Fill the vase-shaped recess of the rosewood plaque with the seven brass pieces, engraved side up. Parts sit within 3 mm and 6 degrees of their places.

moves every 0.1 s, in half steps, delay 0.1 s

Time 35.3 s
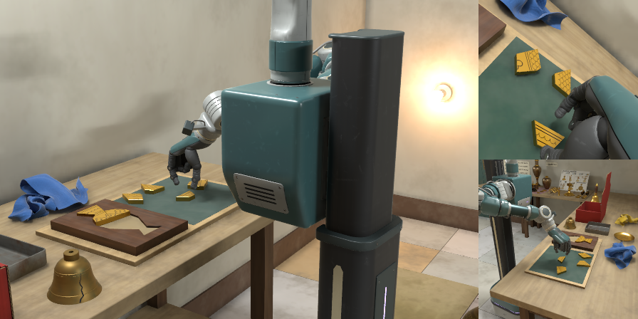C517 R467628627500600500417500555024t515519624i515574625m506543574r490540566l478539559e563553637

R504510503
R502500498500500500500
hold
R500500498
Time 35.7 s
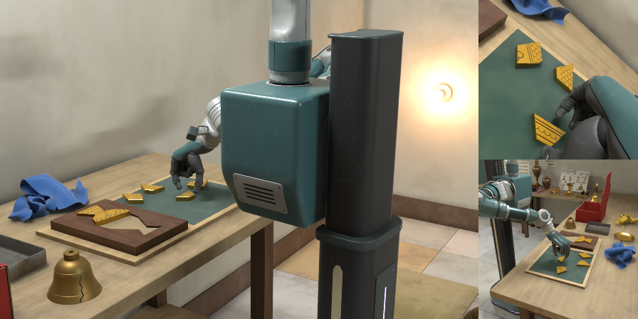C517 R468631628500600500416500554024t515519624i515574625m506543574r490540566l478539559e564554636

R498506498
R498516498e498512502
R499518496e500518502
R502518498t500503500i500498500e504518501
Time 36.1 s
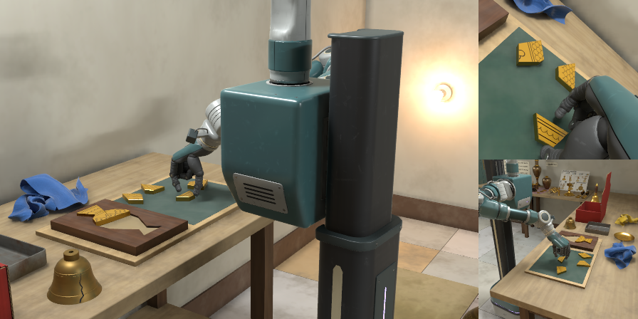C517 R467633628500600500416500554024t515519624i515574625m506543574r490540566l478539559e564555637

R500512498e500516500
R500508498t501507499i501494499m500500499r500500498l501500499e500508500
Rt500499500i500501500m500500501r499500500l501500500
Rt500503500i500497500m500501500r500500499
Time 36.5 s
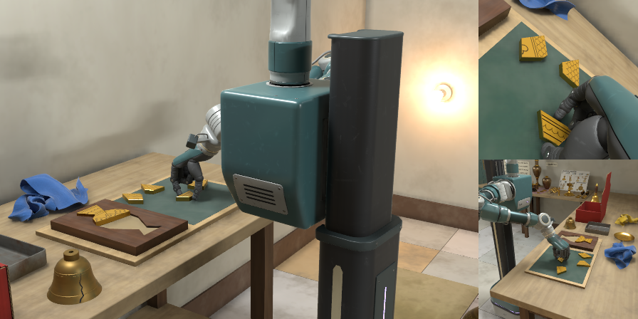C517 R467635628500600500416500554018t515524624i516570625m506543573r490540565l479539559e564558637

Rt500499501i500500501m500500501r500500501l500500501
Rt500503500i500497500
Rt500504500i500496500
Ri500495500
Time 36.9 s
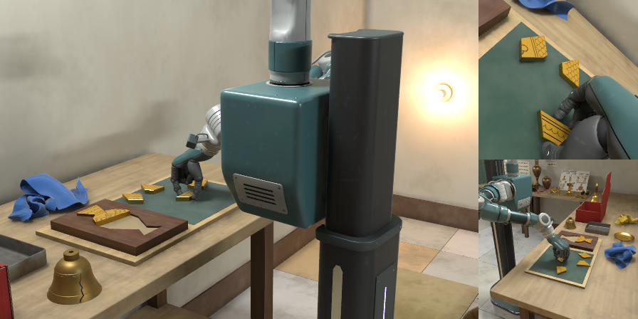C517 R467635628500600500416500554017t515525624i516570625m506543574r490540566l479539560e564558637

Rt500504500
Rt500501500i500498500
Rt500506498i500494498m500500498r500500498l500500498
Rt501510497i501490497m500500497r500500497
Rt501511497i501490497m500500497l501500497
Rt501511498i502490498m500500497r500500497l501501497
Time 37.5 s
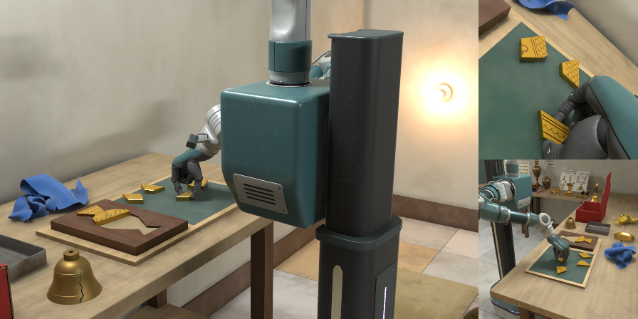C517 R467635628500600500416500554013t515527624i515567625m507543573r490540565l479539558e564558637

Rm500500497r500500497
Rm500500497r500500497l500500498
Rm500500497r500500497l500500498
hold
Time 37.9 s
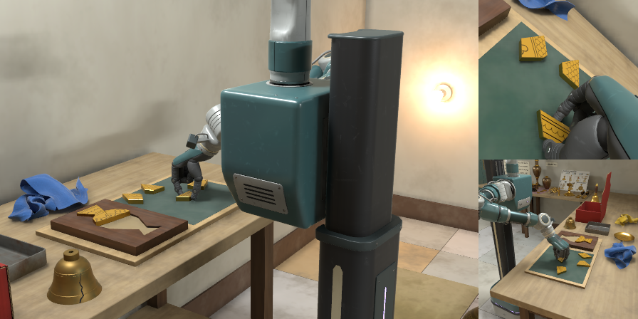C517 R467635628500600500416500554013t515527624i516567625m507543569r490540561l479540555e564558637

R500496498m500500497r500501497l500501498
R501482494500510500500
R499466490500522500500m500500497l500501498
R495458474500544502500i501489497m500501498r500501498l500501498
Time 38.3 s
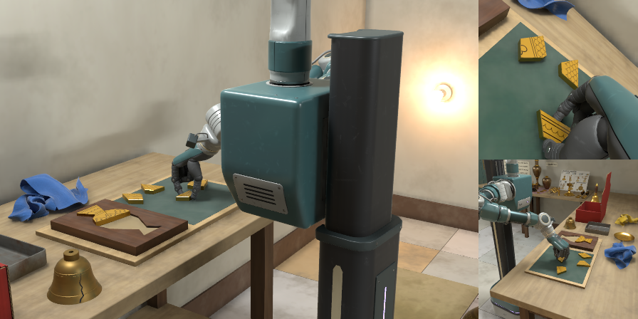C517 R468634628500600500417500556013t515527624i516567626m507543566r490541558l478541553e564558637

R491460461502564502500
R487466447502578500500
R484474442502584500500m500501499r499502499e365480502
R484480440502584500500
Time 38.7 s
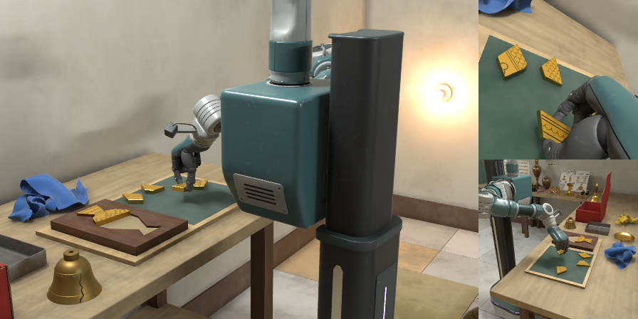C517 R466626621499600500446499584013t515527624i516567625m507544564r490542556l478542551e551555638

R484484438502584500500
R484490438502584500500e362476466
R483492436502584498500e364446447
R484490438502584498500e376428434
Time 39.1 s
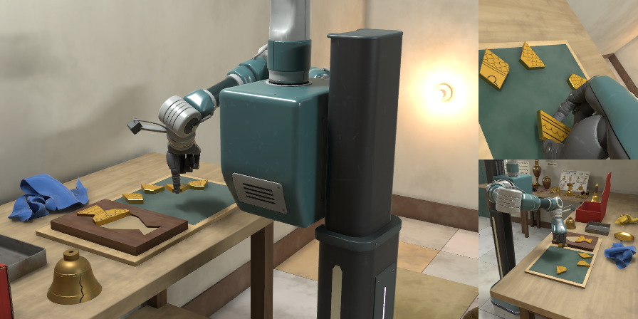C517 R463624609499600502502498600013t515527624i516567625m507545563r490543556l478542551e522552635

R484492438502586498500e394434429
R484494440502586498500e410446429
R484496438502586498500e428474441
R484496438500584498500e446506461
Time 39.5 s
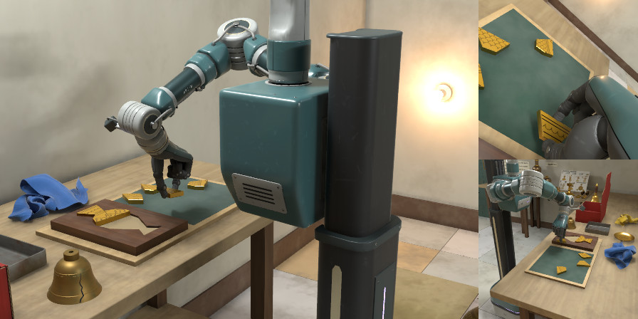C517 R460622597502600503558496581013t515527624i516567625m507545563r490543556l478542551e500539621

R484498440500584498500e458522473
R484502442500584498500e469524482
R484502440500584498500
R484504440500584498500
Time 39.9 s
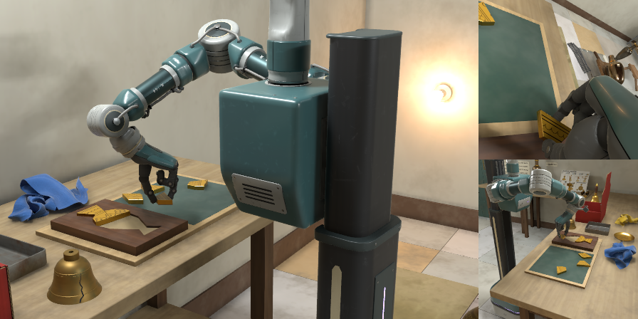C517 R457622585505600502594495534013t515527624i516567625m507545563r490543556l478542551e491541614

R484504440498582498500e495536507
R484508442498582498500
R487510445498578498500
R490516457500564500500
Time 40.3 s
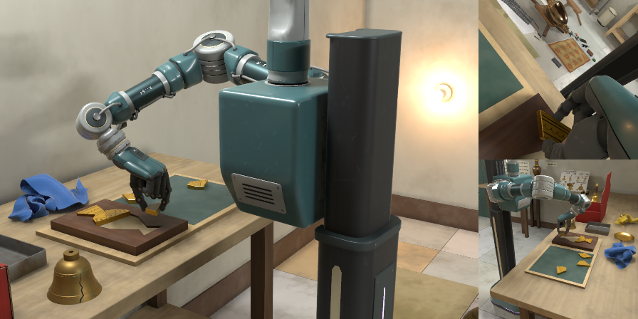C517 R453623573507600499597493476013t515527624i516567625m507545563r490543556l478542551e489547614

R492518469500548500500
R496514484498526500500
hold
hold
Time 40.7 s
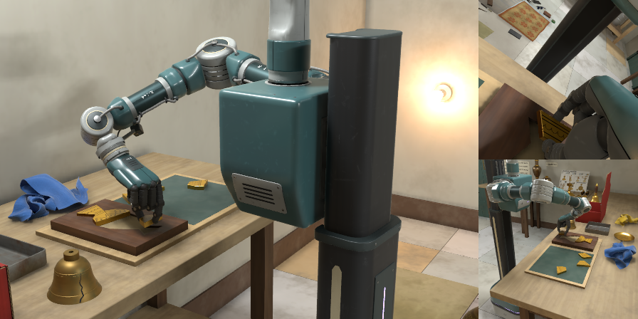C517 R452626567507600496582492444013t515527624i516567625m507545563r490543556l478542551e490551616

hold
R502504500502500502500
R500508502504500501500
R500512500
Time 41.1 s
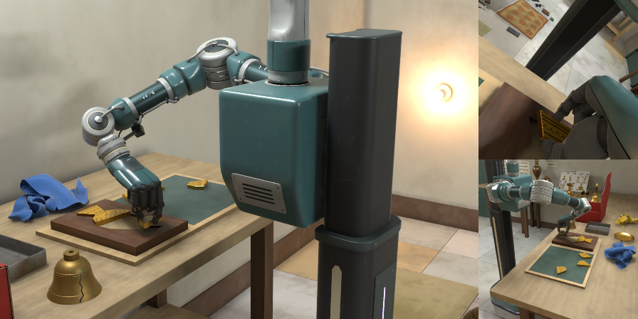C517 R452627567506600496582493443013t515527624i516567625m507545563r490543556l478542551e491551617

R500514498
R502512498
R502508498
R502506498
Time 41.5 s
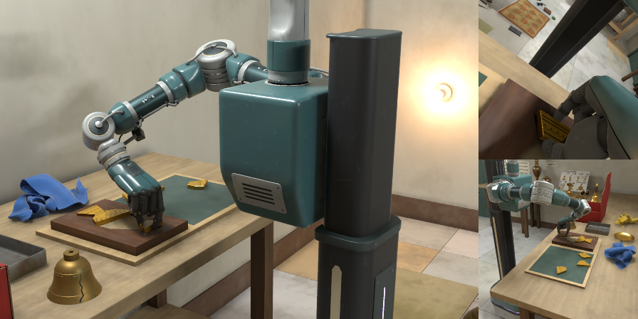C517 R452630567506600497582493443013t515527624i516567625m507545563r490543556l478542551e490552616

R500504498
R498500498
R496500501
R498500500503500504500
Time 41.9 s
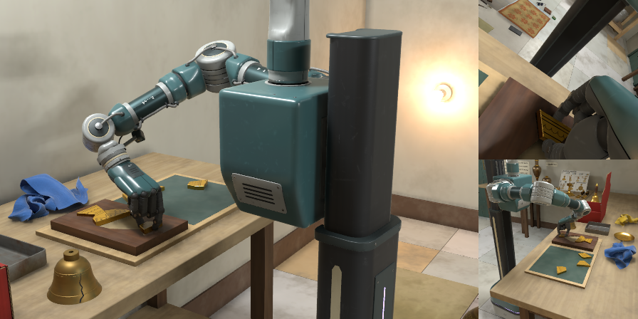C517 R451630567506600497582493443013t515527624i516567625m507545563r490543556l478542551e490552616

R502500498505500505500t501508498i500492498
Rt500503499i500497499
Rt500499500i500501500
Rt500499500i501502500
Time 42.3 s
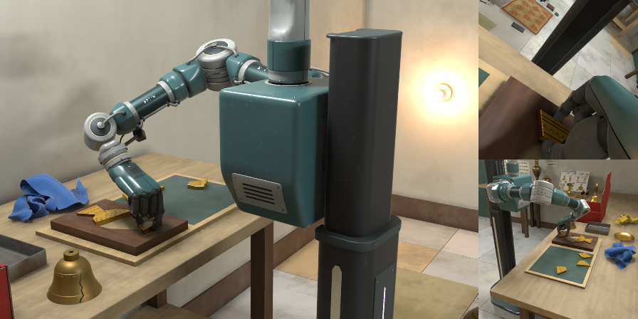C517 R451630568504600499582496443015t515526624i515567625m507545563r490543556l478542551e490552616

Rt500499500i500502500
R500500498500500502500t500498500i500503500
Rt500497500i500503500
Ri500503500
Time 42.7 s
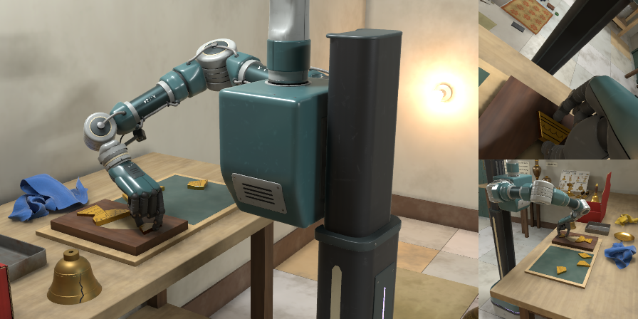C517 R451630568503600499582497443018t515524624i516569625m507545563r490543556l478542551e490551616

Ri500503500
hold
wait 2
R499486496t500497500i500503501m500499502r500499502l500499501
R502472498i500504501m500499506r500498504l500499504
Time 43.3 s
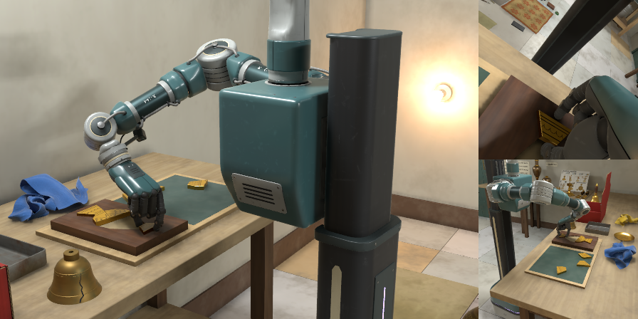C517 R451630568503600499582497443021t515522624i516572625m507545563r490543556l478542551e491551617

R513468506495500495500i500502500r501497505l500499503
R526476515491500489500m500500506r500499506l501499505
R530492516490500487500i499499499m500500506
R528502512492500489500r500500504l500500503
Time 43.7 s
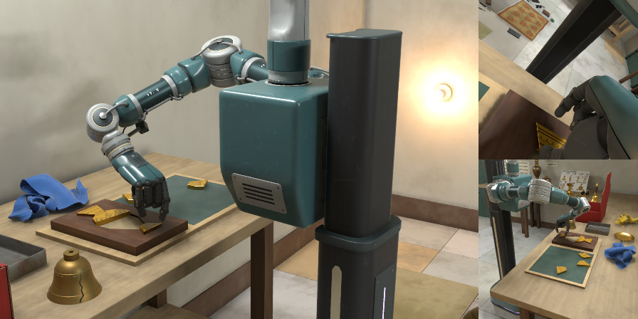C517 R455625570508600495582491444024t515520624i516575625m507544570r490540562l478540556e493550618

R517506506l500500502
R506502501r500500502
R500500498500500500500
Rm500500501r500500501l501500501
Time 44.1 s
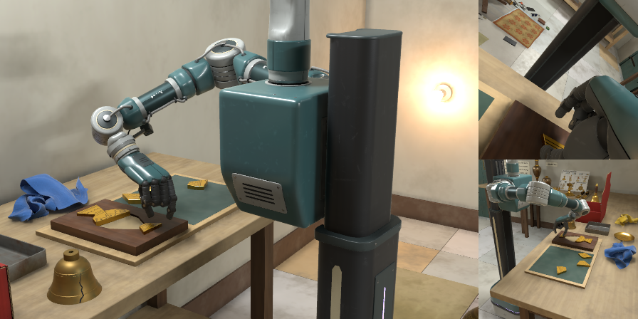C517 R458626571511599492582486444024t515520624i515574625m507544574r490540565l478540558e495551620

hold
R500504498l500499501
R500508500l500499501
R500512498
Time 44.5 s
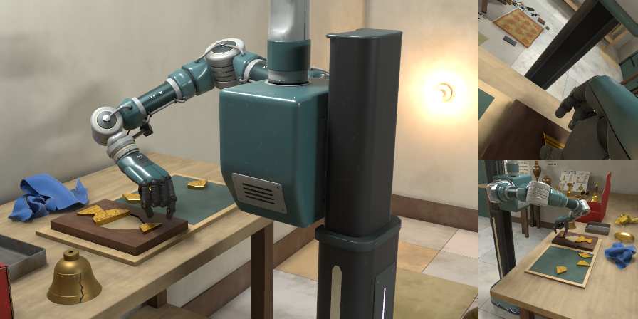C517 R457626571511599492581486444024t515520624i515574625m507544574r490540566l479539559e495552620

R501512496
R501508490
R500502486
R500498484
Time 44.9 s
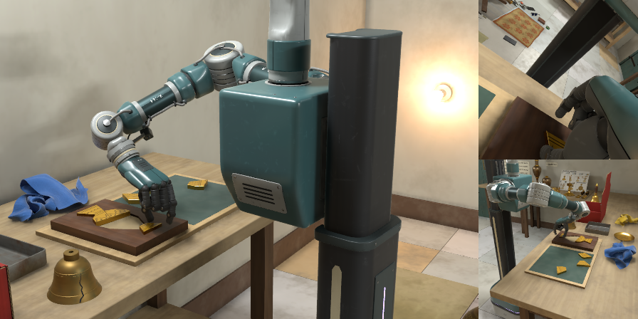C517 R457628570511599492581486444024t515520624i515574625m507544574r490540566l479539560e495553620

R500498486
hold
hold
Rt499500500
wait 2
Rt498500500
Rt498501500
hold
R500494498
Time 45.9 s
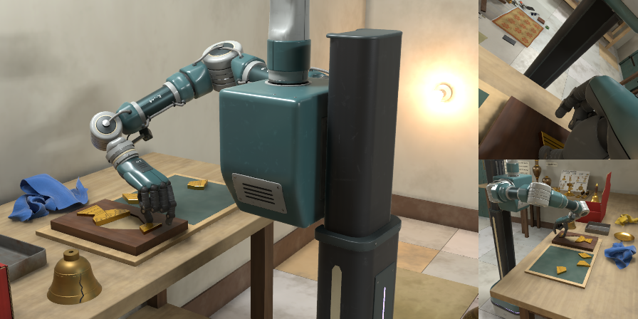C517 R457628569511599492581486444025t516519625i515575625m507544574r490540566l479539560e494553620

R500482498
R503482504
R504490514
R504500514t501500500e502498502
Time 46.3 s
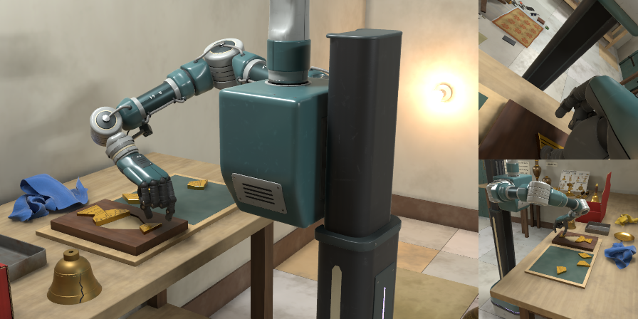C517 R457626569511599492582486444025t514519625i515575625m507544574r490540566l479539560e494552620

Re500494498
R500500498
hold
Rt500499500
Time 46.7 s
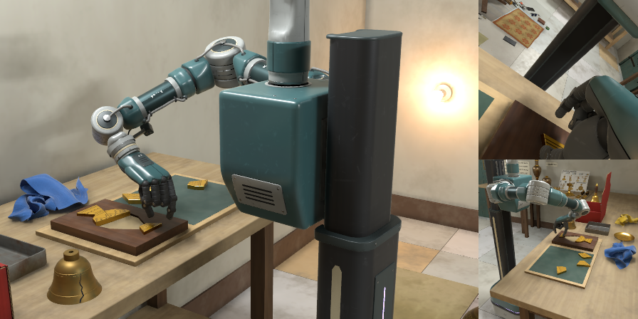C517 R458626571511599492581486444025t515519625i515575625m507544574r490540566l479539560e495550620

R499492510500506500500
R495482527500516502500i500501501
R489476552502528502500t500496500i500504501
R484478575504538503500i500504500
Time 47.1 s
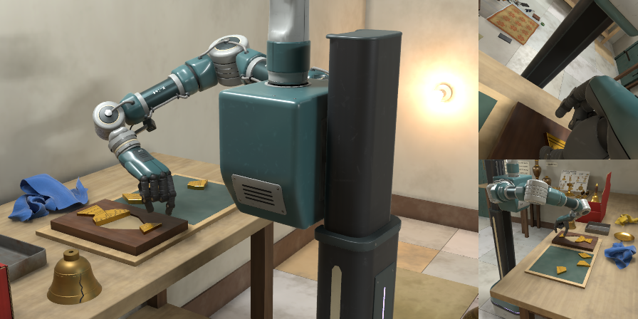C517 R457623575510599491577487438026t515519625i515575625m507544574r490540566l479539560e497550622

R482484593504544503500
R481490601504546503500
R481494601504548503500
R479496602506548503500
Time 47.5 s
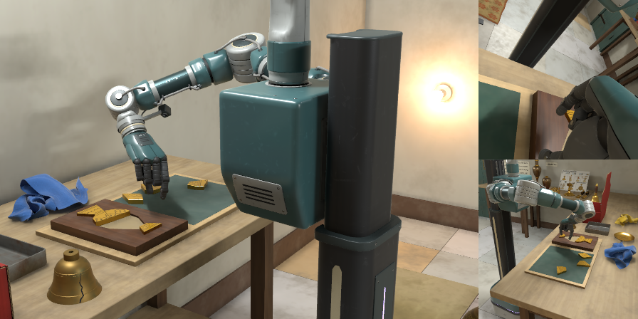C517 R453621595505600492554490417031t515515625i515579625m507544574r490540566l479539560e507549628

R479500602506550501500
R479504600506548501500
R479508600506548501500
R479510600506548501500
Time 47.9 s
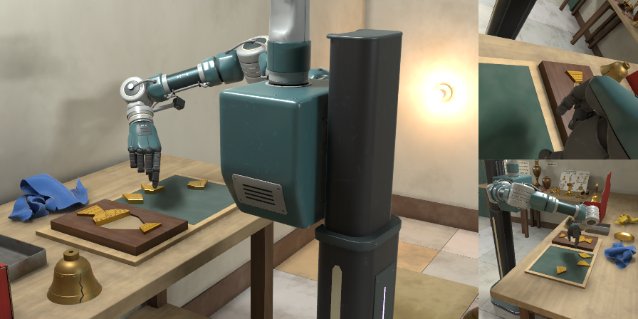C517 R448621616502600494523494403031t515515625i515579625m507544574r490540566l479539560e514551631

R481516599506548501500
R480522593508546501500e490522499
R484532577508540501500e486524498
R487538552506532499500
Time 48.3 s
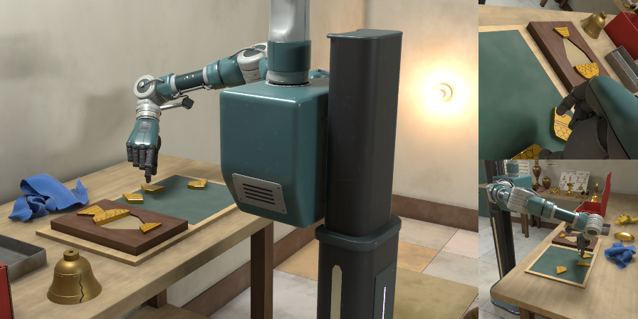C517 R443625637500600498489498401031t515515625i515579625m507544574r490540566l479539560e514555632

R493534527504520499500
hold
hold
R501498496
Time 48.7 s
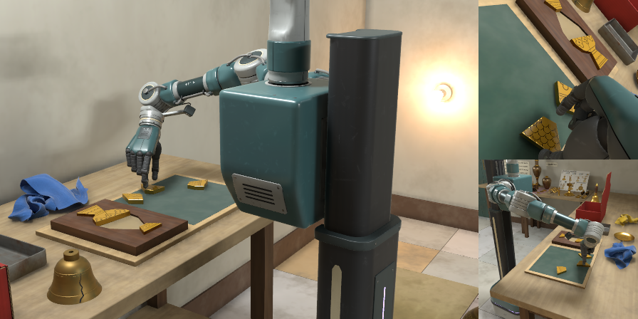C517 R442631642501600500477500403031t515515625i515579625m507544574r490540566l479539560e513559632

R502498498500500500500
R502504498
R499512496
R499518494
